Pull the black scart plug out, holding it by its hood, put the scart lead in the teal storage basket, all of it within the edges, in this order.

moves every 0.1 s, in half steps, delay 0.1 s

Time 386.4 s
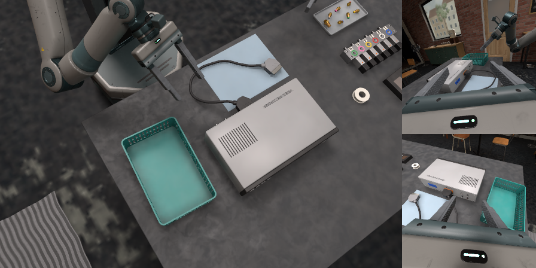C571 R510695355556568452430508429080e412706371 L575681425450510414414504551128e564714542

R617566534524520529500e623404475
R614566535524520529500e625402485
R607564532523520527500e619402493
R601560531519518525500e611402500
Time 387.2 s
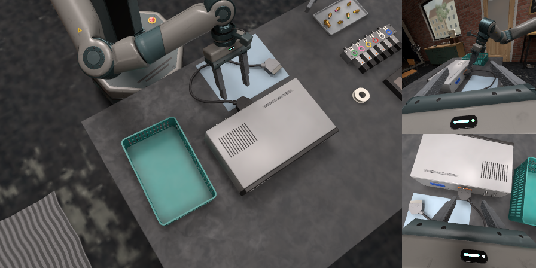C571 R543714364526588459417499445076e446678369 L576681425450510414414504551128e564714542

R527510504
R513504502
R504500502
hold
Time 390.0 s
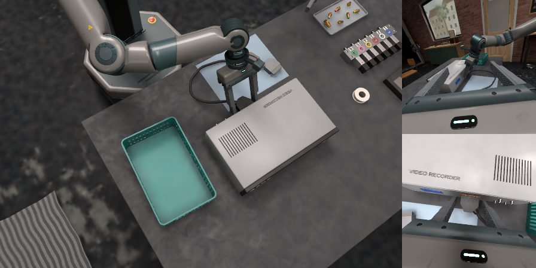C571 R550731358525588460416500446076e449682373 L576681425450510414414504551128e564714542

R497498501500500500460
R497498501500500500460
R497498501501500498490
R497498501501500498490
R497498501501500498490
hold
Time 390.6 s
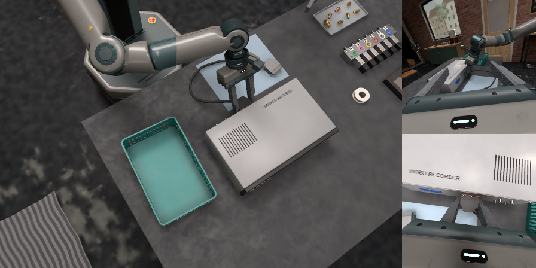C571 R550731357525588460416500446051e449682373 L576681425450510414414504551128e564714542

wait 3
R496498503
R496498505
R493498510
R488496516
R484496523
R478496532
R474496541
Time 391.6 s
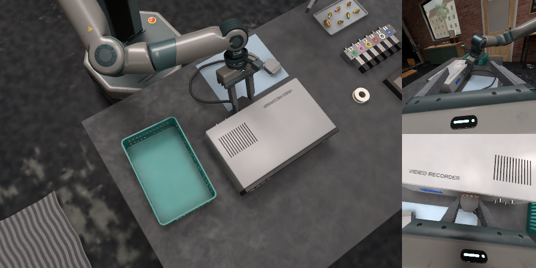C571 R550731358526588459416500446051e448683372 L576681424450510414414504551128e564714542

R470496543
R476496535
R489500514
hold
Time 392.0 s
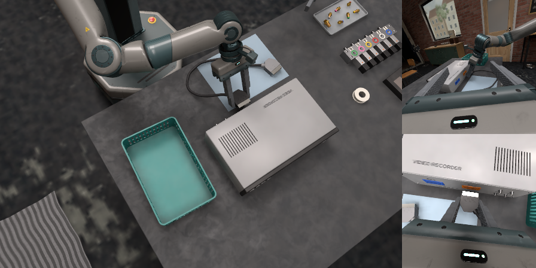C571 R546730364526588460416500446051e446684372 L575680425450510414414504551128e564714543

R497500501
hold
R495496502500500500500 L495496502
hold
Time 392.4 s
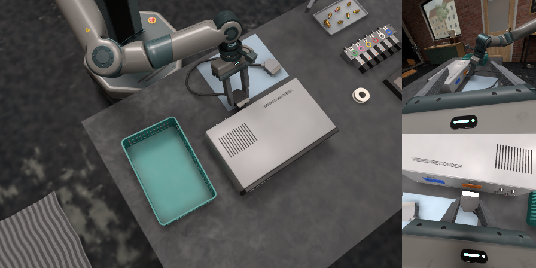C571 R546731364526588461416500446051e447685372 L576681424450510414414504551128e564714542

hold
R496490498
R495482496
R495468493498500499500
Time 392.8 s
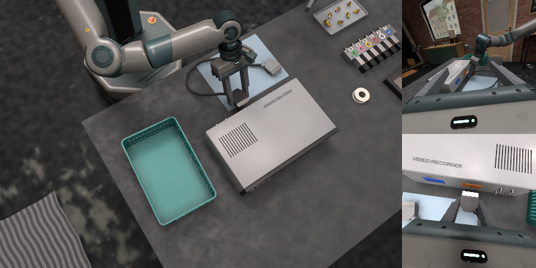C571 R546730364526588461416500446051e446684372 L576681425450510414414504551128e564714542

R494458490498502499500
R491444487496502498500
R490432484
R487416481496502500500
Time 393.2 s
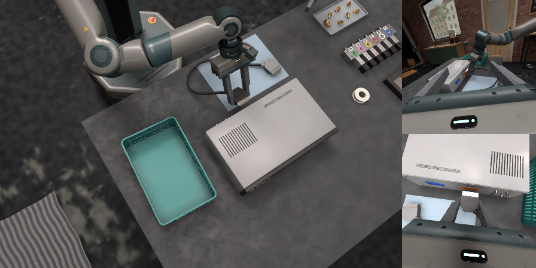C571 R545724362526588459416500446051e446680370 L575681425450510414414504551128e564714542

R486404478496502500500e501428476
R484390472494504499500e500416473
R483376470494504499500
R480368468494504499500e496406476
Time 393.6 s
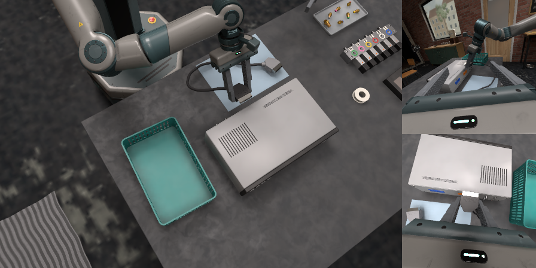C571 R544708358526586456415499447051e446668366 L575681425450510414414504551128e564714542

R481360466492502498500e492394476
R480356464492502498500e492396480
R480354464492504498500e495396487
R480354464495504497500e490388489 Le501500494
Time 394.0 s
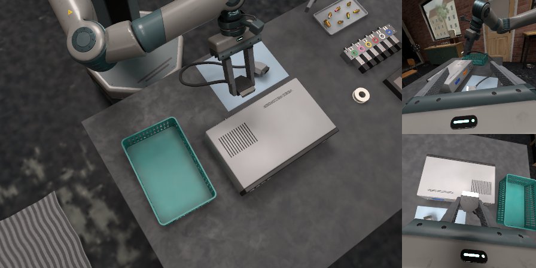C571 R541686353526584452414497449051e445652362 L575681425450510414414504551128e564715542

R481354466493504497500e487386494
R479354465493504497500e487394498
R479356465492504498500e491398505
R480354464492504498500e487392509
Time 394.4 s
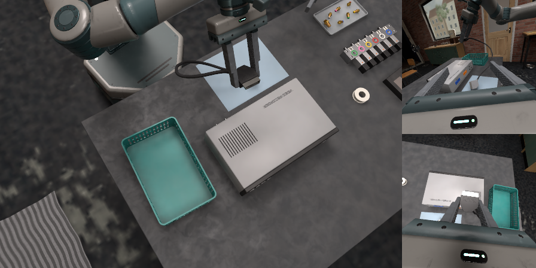C571 R538663347526581448413497451051e442634362 L575681425450510414414504551128e564715542

R480354464492504498500
R479356465493504497500
R478360463493504497500
R476368457493504497500
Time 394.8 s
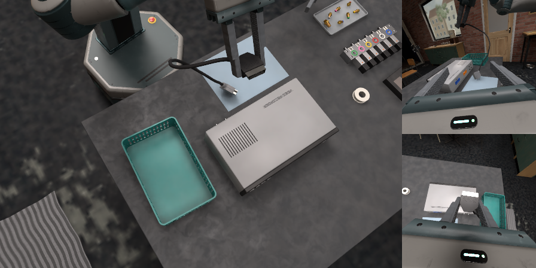C571 R535640341526579444412496453051e441618364 L575681425450510414414504551128e564715542

R472380451492504498500
R469394445492504498500
R467406440492504498500
R461422433493504497500
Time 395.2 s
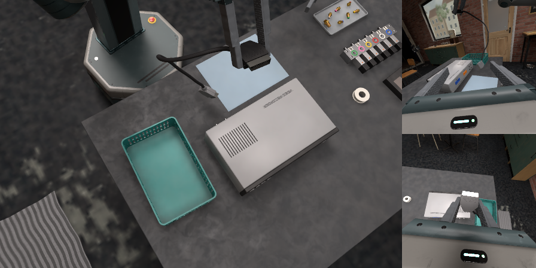C571 R532621333526576441411495455051e439608366 L575681425450510414414504551128e564715542

R459434425493502497500
R456450417493502497500
R452464410492502498500
R449478404492504498500
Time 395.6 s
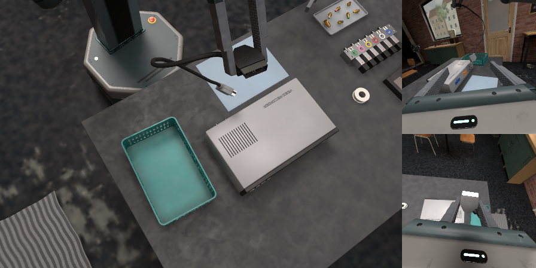C571 R526611321526574438410495456051e434605366 L575681425450510414414504551128e564715542

R447490399
R444496395495504497500
R443500393495502497500
R443502393493502497500
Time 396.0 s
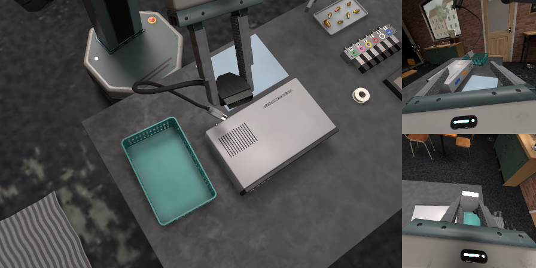C571 R518610304525571435409494458051e428606363 L575681425450510414414504551128e564715542

R445502393492502498500
R446502396492502498500
R446502401494504499500
R449502409495504497500
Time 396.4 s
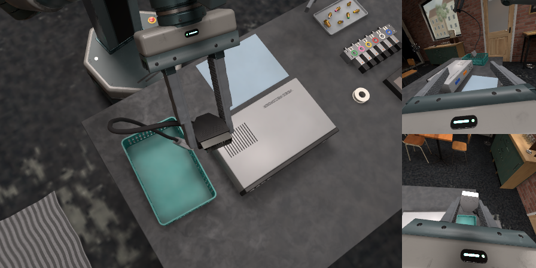C571 R509610287525569432409493459051e424608361 L575681425450510414414504551128e564715542

R455502418495502497500
R460500427
R464500436496502500500
R470498448496502500500
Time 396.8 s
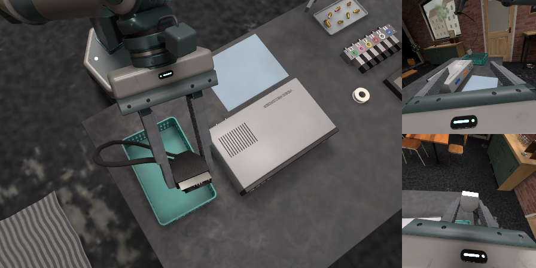C571 R502611273525567430408494461051e423608360 L575681425450510414414504551128e564715542

R475498459
R481498471
R485498480498500499500
R490498489
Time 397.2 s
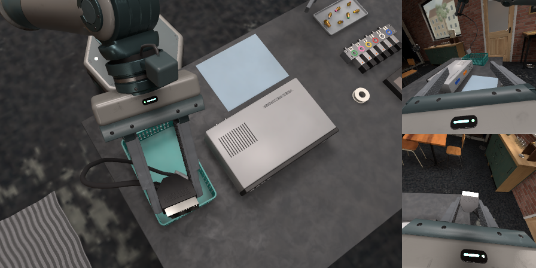C571 R498611266525566429408493461051e423608360 L575681425450510414414504551128e564715542

hold
hold
hold
hold
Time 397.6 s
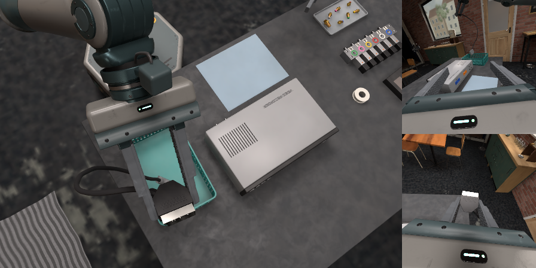C571 R498611265525565429408493461051e423609360 L575681425450510414414504551128e564715542

hold
hold
R497498505
hold
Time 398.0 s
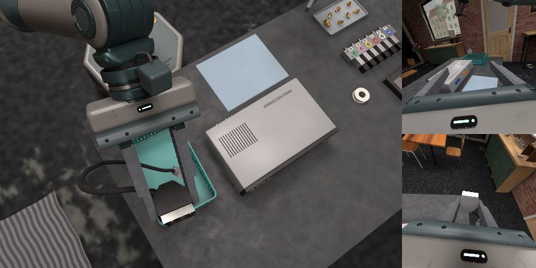C571 R498611264525565429408493461051e423609360 L575681425450510414414504551128e564715542

hold
hold
hold
hold
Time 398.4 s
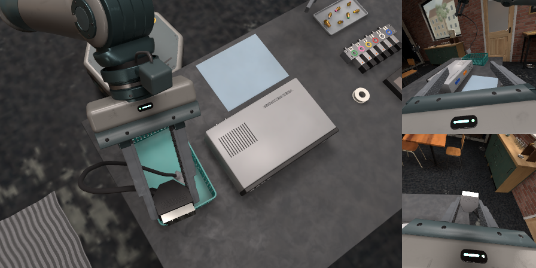C571 R498611265525565429408493461051e423609360 L575681425450510414414504551128e564715542

hold
hold
hold
hold
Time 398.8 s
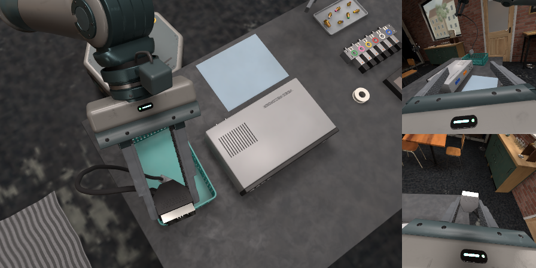C571 R498611265525565429408493461051e423609360 L575681425450510414414504551128e564715542

hold
hold
hold
hold
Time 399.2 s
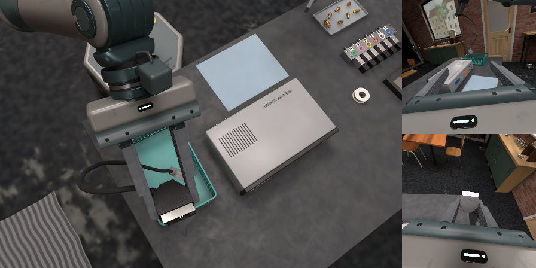C571 R498611265525565429408493461051e423609360 L575681425450510414414504551128e564715542

hold
hold
hold
hold
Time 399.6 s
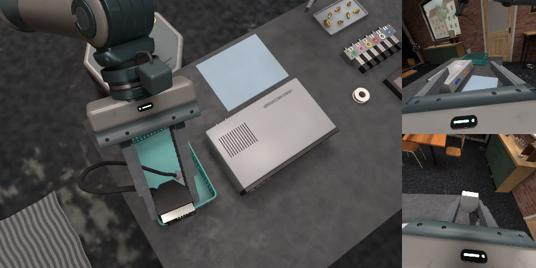C571 R498611265525565429408493461051e423609360 L575681425450510414414504551128e564715542

R498512504502502501500
R498528504
R498556504504504502500
R499580502506504501500
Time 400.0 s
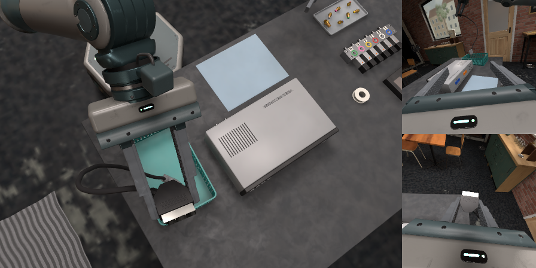C571 R498614265524566429408493462051e422611359 L575681425450510414414504551128e564715542

R499604502510504503500
R501620503512506503500
R504628506513506502500
R506630510513506502500
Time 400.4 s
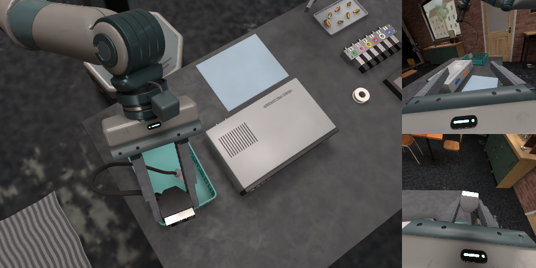C571 R499631265521569431407494465051e420620356 L575681425450510414414504551128e564715542

R508630515513508502500
R510630520512508503500
R512628526510508503500
R514628531510508503500
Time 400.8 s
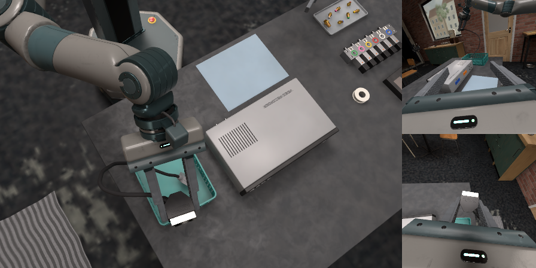C571 R500652267518574435405495468051e419630354 L575681425450510414414504551128e564715542

R516624536509510500500
R516622541509512500500
R514618545507512499500
R509614546507514499500
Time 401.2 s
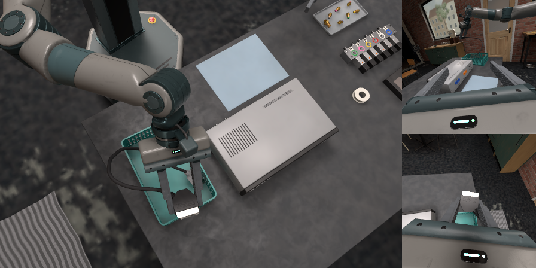C571 R503673272514577438404496473051e420640353 L575681425450510414414504551128e564715542

R501610545505516498500
R493606541506518496500
R484602537504518495500
R478598532506520496500
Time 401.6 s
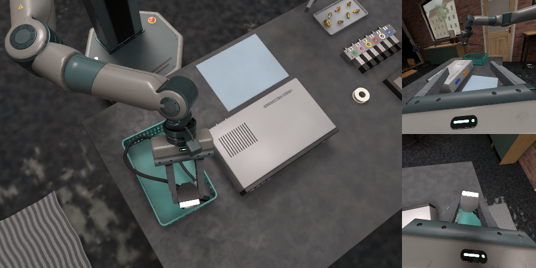C571 R504691279509579439402497482051e419649353 L575681425450510414414504551128e564715542

R474594527506520496500
R470590521507520495500
R467586517509518495500
R467582513511514496500
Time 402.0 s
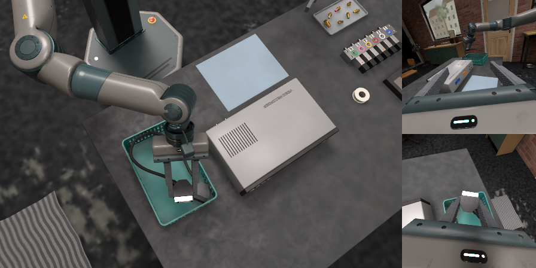C571 R500707283504581441400500493051e416657353 L575681425450510414414504551128e564715542

R471578508512510497500
R475576506513506500500
R480574504513502500500
R484568501515498501500
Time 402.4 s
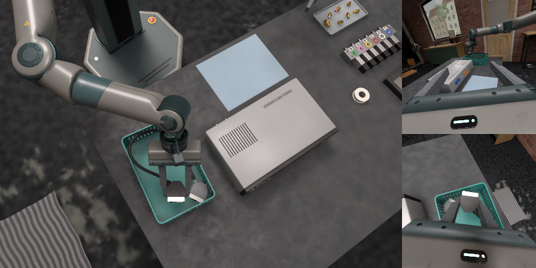C571 R496718284502584446400501498051e415662353 L575681425450510414414504551128e564715542

R489564499515496501500
R492558498515494501500
R493552497514494502500
R495546497513494502500
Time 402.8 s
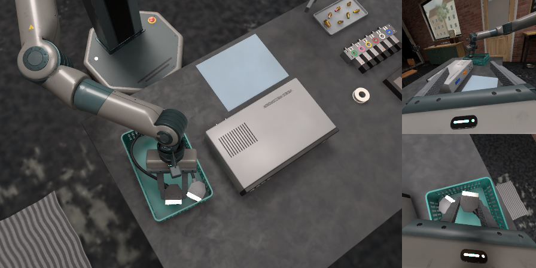C571 R494731284502589454400501496051e417666354 L575681425450510414414504551128e564715542

R496534498
R496522498506496501500
R496512500
R497504501
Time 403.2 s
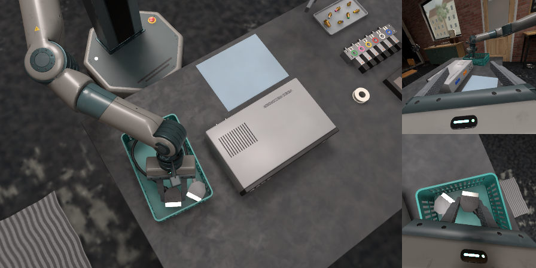C571 R493736283503591459400500494051e419668355 L575681425450510414414504551128e564715542

hold
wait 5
R498496499
hold
hold
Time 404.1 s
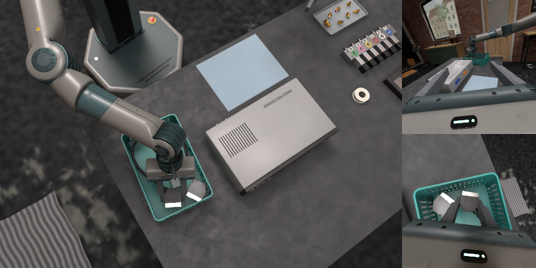C571 R493737283503592460400500493051e419668355 L575681425450510414414504551128e564715542

R499498502
hold
hold
R499498502500500500512
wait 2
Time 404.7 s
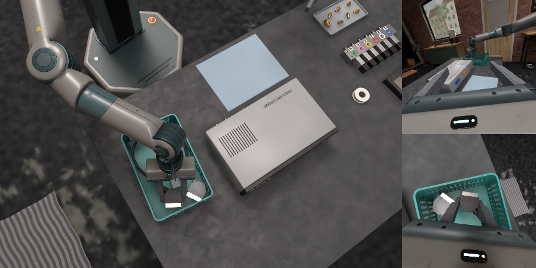C571 R493737283502592460400500493063e419668355 L575681425450510414414504551128e564715542

hold
R499494502
R498488504
R497474505
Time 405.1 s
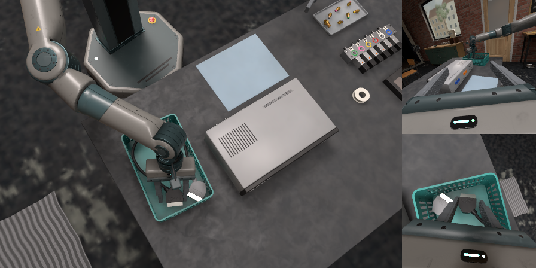C571 R493736283502592460400500493063e419668355 L575681425450510414414504551128e564715542

R497460510498500499500
R498438514498498499500
R498418519496496498500
R496398522494494499500
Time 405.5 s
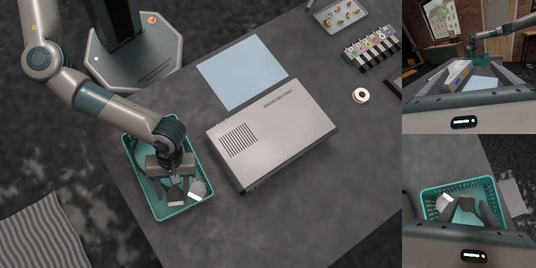C571 R493728284503591459400500492063e416664354 L575681425450510414414504551128e564715542

R496382527494490499500
R497370530492488498500
R499366530492486498500
R499370530492488498500
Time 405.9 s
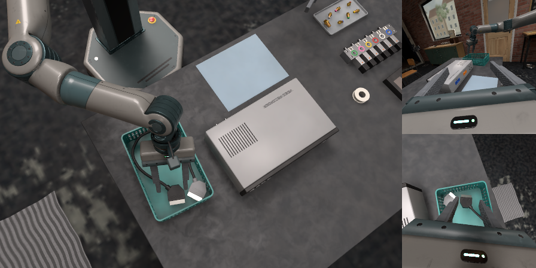C571 R493709289507589455401500486063e410656352 L575681425450510414414504551128e564715542

R498382528492488498500
R498402523494490499500
R498428519496492500500
R498452513
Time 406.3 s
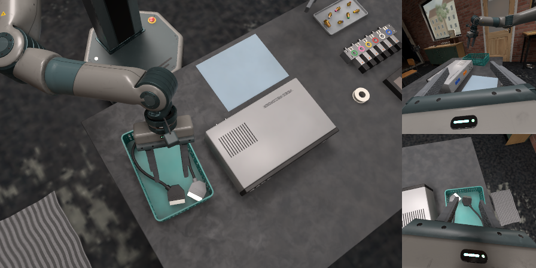C571 R493692292510587452402500480063e406649351 L575681425450510414414504551128e564715542

R498474508
hold
hold
hold
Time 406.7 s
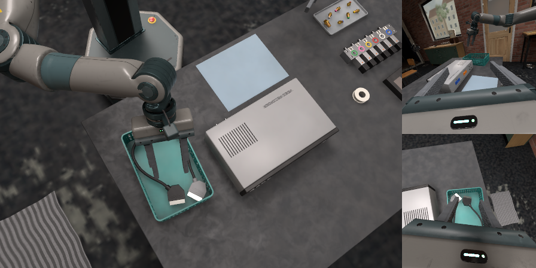C571 R493689293510587452402500479063e406648351 L575681425450510414414504551128e564715542

hold
R497498501
hold
hold
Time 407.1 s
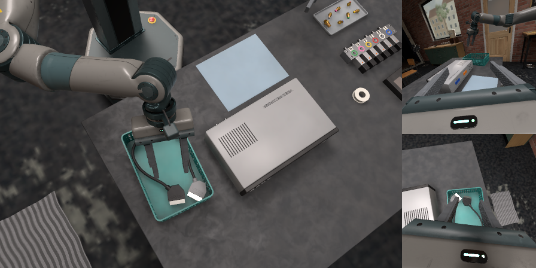C571 R493689293510587452402500479063e406648351 L575681425450510414414504551128e564715542

hold
hold
hold
hold
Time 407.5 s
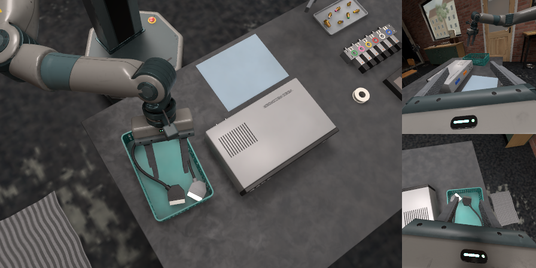C571 R493689293510587452402500479063e406648351 L575681425450510414414504551128e564715542

done
